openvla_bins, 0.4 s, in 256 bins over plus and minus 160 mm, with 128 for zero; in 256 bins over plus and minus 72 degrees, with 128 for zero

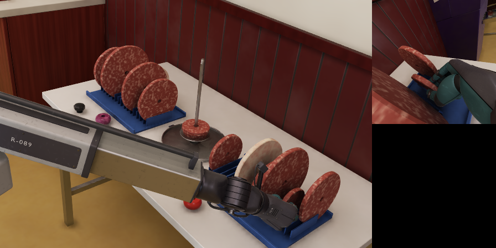R 277 226 1223, 29 6 95, 81 51 -28, 11, tips 16 34 121, 24 60 122, 6 60 122, -8 29 72, -16 31 62. Base. Camera 886, 7 -85 -52

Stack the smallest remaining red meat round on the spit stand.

118 102 100 123 138 129 0 128 128 128 128 128 128 128 128 128 128 127 125 128 128 126 128 128 128
